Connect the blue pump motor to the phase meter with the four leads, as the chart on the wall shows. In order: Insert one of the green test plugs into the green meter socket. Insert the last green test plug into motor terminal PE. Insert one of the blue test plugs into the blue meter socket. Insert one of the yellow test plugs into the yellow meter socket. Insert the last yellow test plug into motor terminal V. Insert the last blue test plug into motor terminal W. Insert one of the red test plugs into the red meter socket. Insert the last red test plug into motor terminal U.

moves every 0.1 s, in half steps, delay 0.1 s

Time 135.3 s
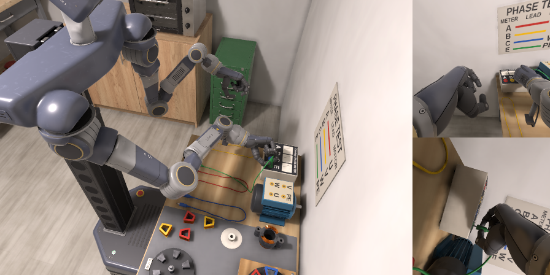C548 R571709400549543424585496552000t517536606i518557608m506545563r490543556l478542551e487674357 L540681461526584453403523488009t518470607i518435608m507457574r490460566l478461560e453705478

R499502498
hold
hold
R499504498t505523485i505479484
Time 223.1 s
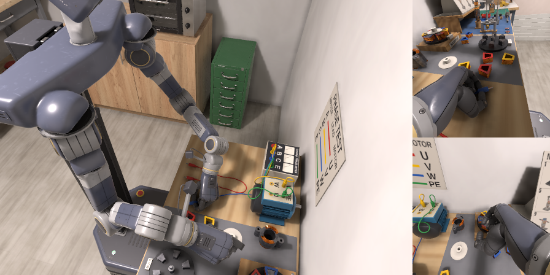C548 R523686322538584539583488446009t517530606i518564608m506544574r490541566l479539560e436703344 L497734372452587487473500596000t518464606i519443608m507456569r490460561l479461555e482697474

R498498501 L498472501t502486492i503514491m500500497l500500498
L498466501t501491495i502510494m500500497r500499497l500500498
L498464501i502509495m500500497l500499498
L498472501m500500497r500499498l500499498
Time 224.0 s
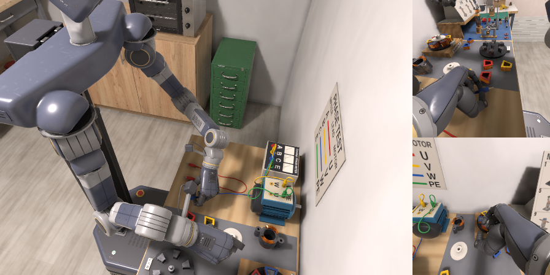C548 R523686322538584539583488446009t517530606i518564608m506544574r490541566l479539560e436703344 L497726372452587487473500596001t518465606i519443608m507455563r490458556l478459551e485696474

L504466502499500496500r500498499e521488503
L516440500503502485500
L530418498508502472500
L545404494509502461500
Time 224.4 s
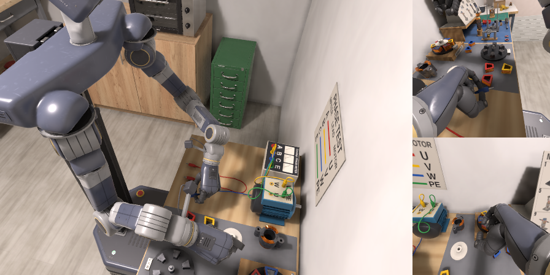C548 R523686322538584539583488446009t517530606i518564608m506544574r490541566l479539560e436703344 L500717372459591488474501597001t518465606i519443608m507455563r490457556l478459551e493691473

L555402493510502453500
L560406494510502447500
L566414494510502444500e567424475
L569422494511502441500e559424477
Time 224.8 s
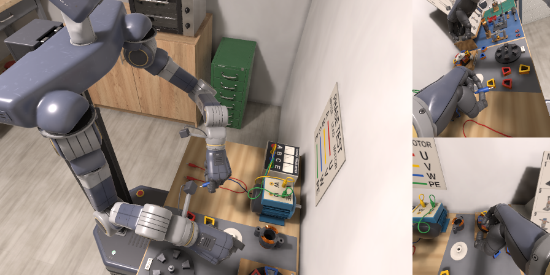C548 R523686321538584539583488446009t517530606i518564608m506544574r490541566l479539560e436703344 L514696370495600496476502597001t518465606i519443608m507455563r490457556l478459551e509676468

L571430495511502441500
L573440496511502441500
L575450499511500441500
L578462500509500443500t501489494i501511494
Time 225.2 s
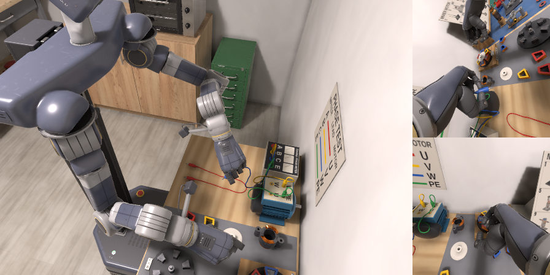C548 R523686321538584539583488446009t517530606i518564608m506544574r490541566l479539560e436703344 L533682369539592504479504598001t518465606i519443608m507455563r490457556l478459551e517663464

L581472503508500441500t501491495i501509495e512472505
L583484506508500441500t501489494i502511494e507482515
L583496508508500441500t502486492i503512492e501496517
L575520515507500447500t502484491i503514491
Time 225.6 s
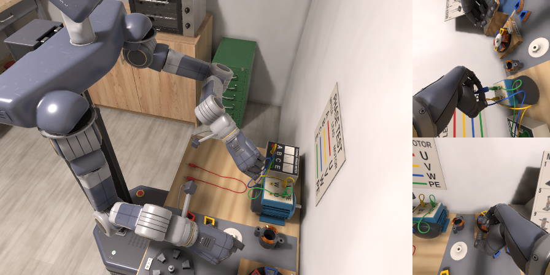C548 R523686321538584539583488446009t517530606i518564608m506544574r490541566l479539560e436703344 L553675370574566510481507598001t518465606i518444608m507455563r490457556l478459551e519659466

L562550524505500456500t503483489i504516489
L542562522504500471500t503481488i504518488
L520558514t502480487i504519487
L508538506t502484491i504515490
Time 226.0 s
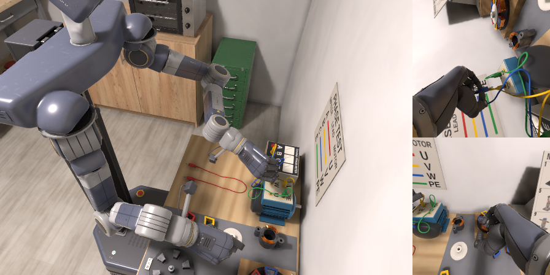C548 R523686322538584539583488446009t517530606i518564608m506544574r490541566l479539560e436703344 L565685374590543512483508598000t518465606i519444608m507455563r490457556l478459551e515667471

L501516502t501488494i502512493m500499499r500500499l500499499
Lt501491496i502509495
Lt501491495
Lm500501500l500500501
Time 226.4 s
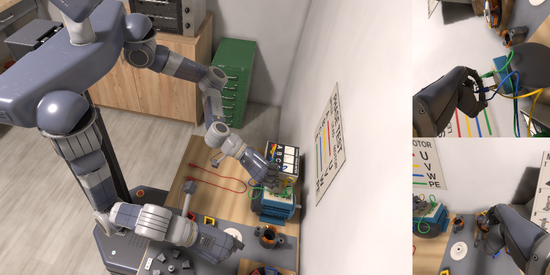C548 R523686321538584539583488446009t517530606i518564608m506544574r490541566l479539560e436703344 L566689374590543512483508598001t518465607i521444608m507454562r490457555l478458550e514669471

hold
hold
L498500501
L500510500502500499500
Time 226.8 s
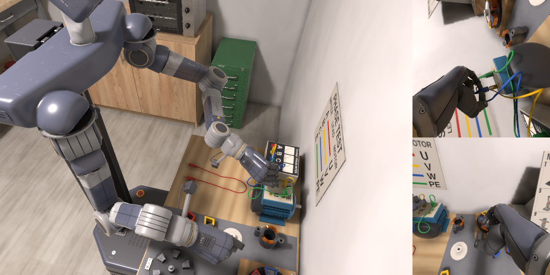C548 R523686322538584539583488446009t517530606i518564608m506544574r490541566l479539560e436703344 L566689374590543512483508598001t518465606i519444608m507455562r490457555l477458551e514669471

L500520500504500499500e502498496
L500518500
L500512500
L498508501
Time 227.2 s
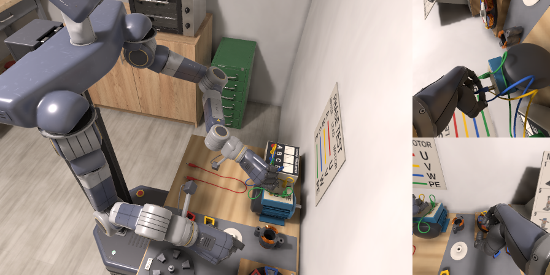C548 R523686322538584539583488446009t517530606i518564608m506544574r490541566l479539560e436703344 L567692373590542513483506598001t518465606i519444608m507455562r490457555l477458551e514669471

L497504503
L497502503
L498502501
L498502501
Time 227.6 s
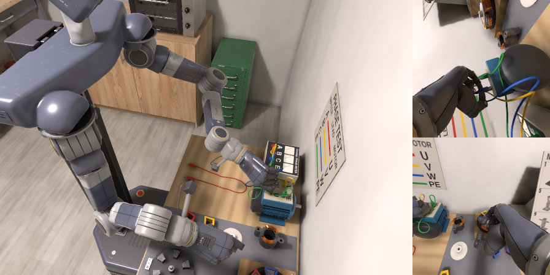C548 R523686322538584539583488446009t517530606i518564608m506544574r490541566l479539560e436703344 L566694373590542513483506598001t518465606i519444608m507455562r490457555l477458551e514669471

L497502503
hold
Lt502489494m500500501r500500501
Lt502487493i502511493
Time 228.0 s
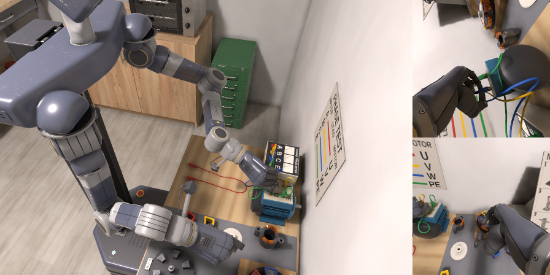C548 R523686322538584539583488446009t517530606i518564608m506544574r490541566l479539560e436703344 L566694374590542513483506598001t518465606i519444608m507455562r490457555l477458551e513670471

Lt502485492i502513492
Lt502481489i502518488
L498502504t503477484i502523482
L498502504t504480487i503519486m500500499
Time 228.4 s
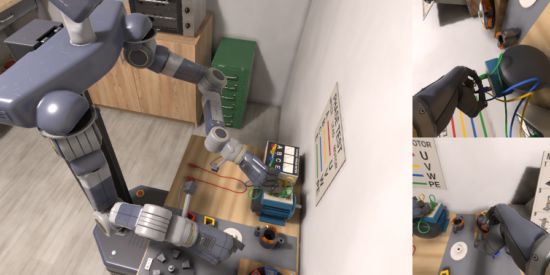C548 R523686321538584539583488446009t517530606i518564608m506544574r490541566l479539560e436703344 L566694374590542513483506598000t517464606i519443608m507455563r490457556l477458551e513670471

L497504503t503484491i503515490m500499498r500499499l501500499
L497508503t503486492i503514491m500499499
L497512503t503483490i503516489
L498516504t503481488i504518487m500500501
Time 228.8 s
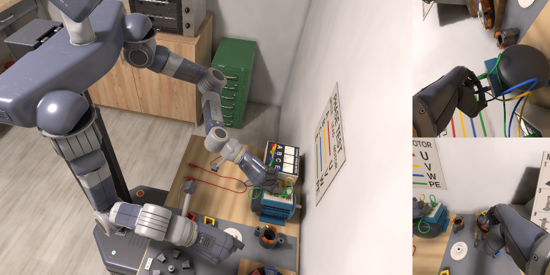C548 R523686322538584539583488446009t517530606i518564608m506544574r490541566l479539560e436703344 L566695374590542513483506598001t518464606i518443608m507454561r490456555l478458550e513670471

L498516504t504479486i505520485r500501501l500500501
L500518506t504477484i505523483m500501501
L500520506t505476483i506523482
L498524507
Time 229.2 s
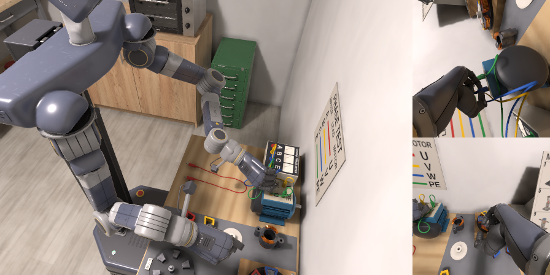C548 R523686321538584539583488446009t517530606i518564608m506544574r490541566l479539560e436703344 L566696374590541513483507598000t517464605i518443608m507455562r490457556l478458551e512671471

L499524508i506524481
L499520508
L499522508
hold
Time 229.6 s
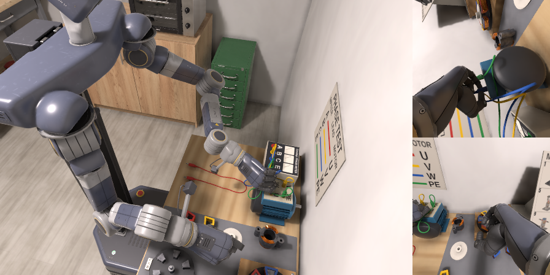C548 R523686321538584539583488446009t517530606i518564608m506544574r490541566l479539560e436703344 L566697374590541512483507598000t517463605i518442608m507455563r490457556l478458551e512672472

L498516507
L500510506
L500502503
L500496500
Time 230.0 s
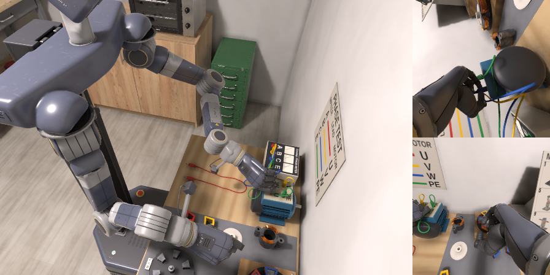C548 R523686321538584539583488446009t517530606i518564608m506544574r490541566l479539560e436703344 L566697374590542513483506598000t517463605i518443608m507455563r490457556l478458551e512672471

L500494500
hold
Lt503476482
hold
Lt502481488i504519487
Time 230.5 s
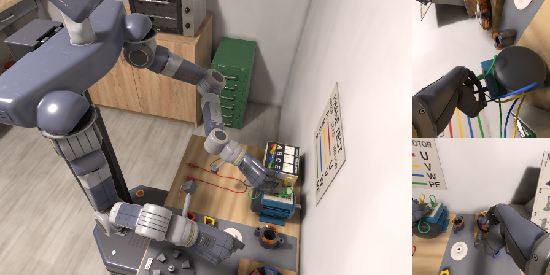C548 R523686322538584539583488446009t517530606i518564608m506544574r490541566l479539560e436703344 L566697374590542513483506598000t518464606i518443608m507455563r490457556l478458551e512671471

Lt501493496i502507496
Lt500501500i500499500
L498498501t500502500i499498500
Lt500504500i499497500
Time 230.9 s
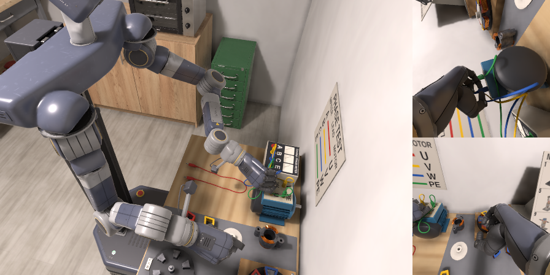C548 R523686322538584539583488446009t517530606i518564608m506544574r490541566l479539560e436703344 L566697374590542513483506598001t518465606i519442608m507455563r490457556l478458551e512671471

Lt500504501i499496500
Lt500506501i499494499m500501505r500502503l501502502
Lt500503500i500496499m500501506r500503504l501503504
Lm500500507r500501505l500501504
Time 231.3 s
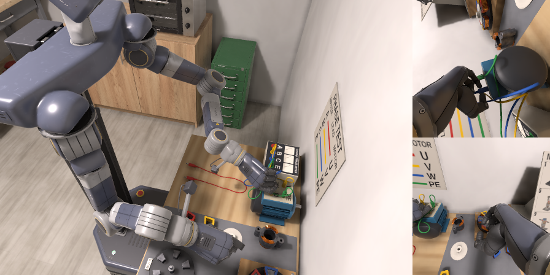C548 R523686322538584539583488446009t517530606i518564608m506544574r490541566l479539560e436703344 L566697374590542513483506598009t518470607i518437608m507456565r490458557l478459552e512671471

Lm500500506r500501503l500501503
Lt500499500m499500505
Lr500500502l500500502
Lm500500502r500500502l501500502
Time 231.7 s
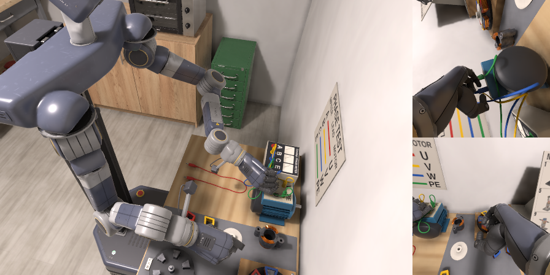C548 R523686322538584539583488446009t517530606i518564608m506544574r490541566l479539560e436703344 L566697374590542513483506598010t518471606i518436607m506456573r490460561l478461556e512671471

hold
L493498501r500500502l501500502
L477490498r500500502
L458474496500502503500r500500502e505492496
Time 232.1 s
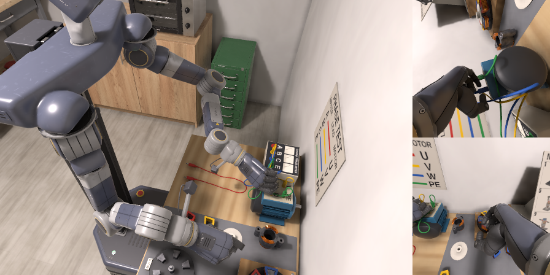C548 R523686322538584539583488446009t517530606i518564608m506544574r490541566l479539560e436703344 L565696374590542513483506598009t518470606i518435607m506456574r490459564l479460558e512672471

L446442501499504511500r500500502l500501501e515476503
L441420513498506520500e520466514
L427442538496510529500e508476543
L417480562495514538500e491490570
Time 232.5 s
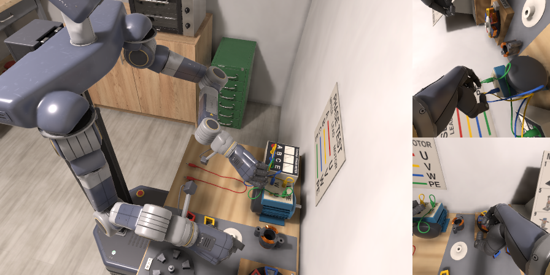C548 R523686321538584539583488446009t517530606i518564608m506544574r490541566l479539560e436703344 L553684375585552509487506599009t518470606i518435607m507456574r490460566l479461560e515666475

L413510573497518547500
L413528573500520555500
L419538568501520560500
L427542562502520561500
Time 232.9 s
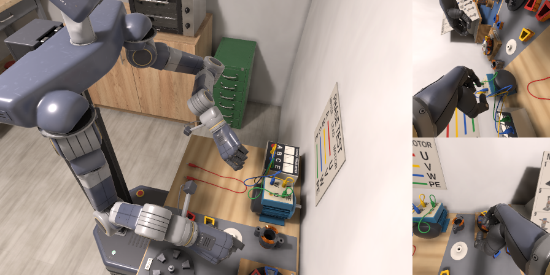C548 R523686322538584539583488446009t517530606i518564608m506544574r490541566l479539560e436703344 L533688390561579498499504600009t518470606i518435607m507456574r490460566l479461560e508667494

L433544554505520561500
L439546549508520562500
L446548545510520562500
L453552540510520562500
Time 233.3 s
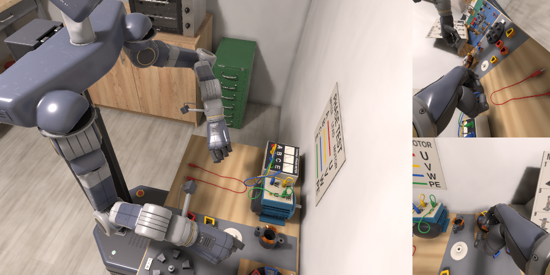C548 R523686322538584539583488446009t517530606i518564608m506544574r490541566l479539560e436703344 L517699401520598495513502599009t518470606i518435607m507456574r490460566l479461560e503666504

L457556533512520561500
L460560531515520558500
L461568528518518558500
L462574527518516553500e509522464
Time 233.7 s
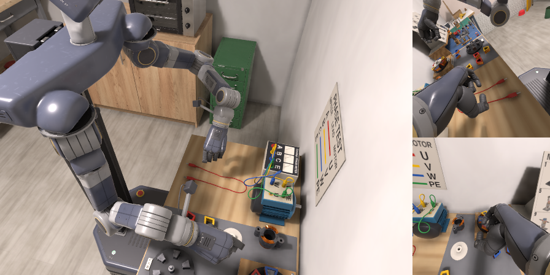C548 R523686322538584539583488446009t517530606i518564608m506544574r490541566l479539560e436703344 L507712409475597506527501596009t518470606i518435607m507456574r490460566l479461560e501671501

L467568520513512537500e504518471
L478554514508508519500
L488530507505504509500
hold
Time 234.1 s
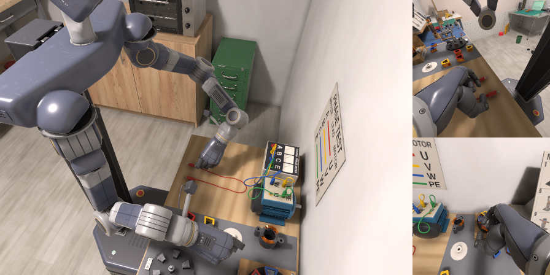C548 R523686322538584539583488446009t517530606i518564608m506544574r490541566l479539560e436702344 L500725413454587517535500594009t518470606i518435607m507456574r490460566l479461560e501675496

hold
hold
hold
hold
L490508503
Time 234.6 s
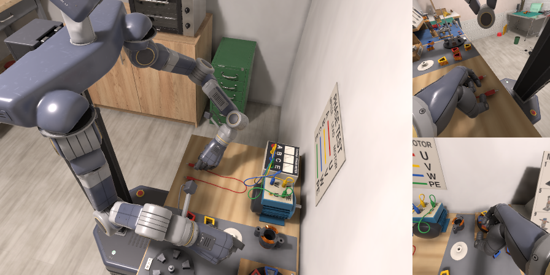C548 R523686322538584539583488446009t517530606i518564608m506544574r490541566l479539560e436702344 L500725413453587517535500594009t518470606i518435607m507456574r490460566l479461560e501675496

L481516505
L477528507
L478538508
L485536504
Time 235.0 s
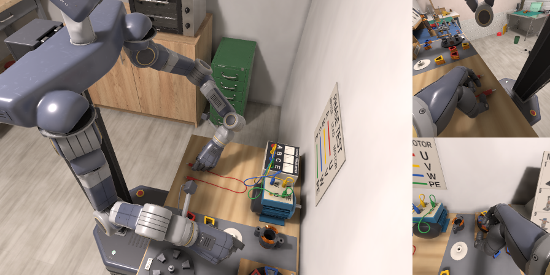C548 R523686322538584539583488446009t517530606i518564608m506544574r490541566l479539560e436702344 L496730414453587517535500594009t518470606i518435607m507456574r490460566l479461560e498678497

L494526502
L497514503
hold
hold
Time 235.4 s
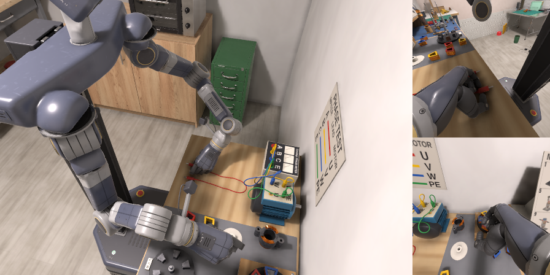C548 R523686322538584539583488446009t517530606i518564608m506544574r490541566l479539560e436702344 L495734415453587517535500594009t518470606i518435607m507456574r490460566l479461560e497679497

Lt499496501i500504501
hold
Li500505500
Lt499497500i500505500
Li500505500
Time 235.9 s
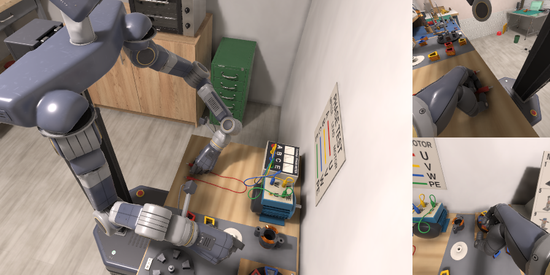C548 R523686322538584539583488446009t517530606i518564608m506544574r490541566l479539560e436702344 L495734415453587517535500594004t518467607i518439608m507456574r490460566l479461560e497679497

L497504500t499500500i500505500
Lt500498498i501504498
Lt500489494i502510494m500500498r500500497l500499498
Lt502480489i504517489m500500497l501500497
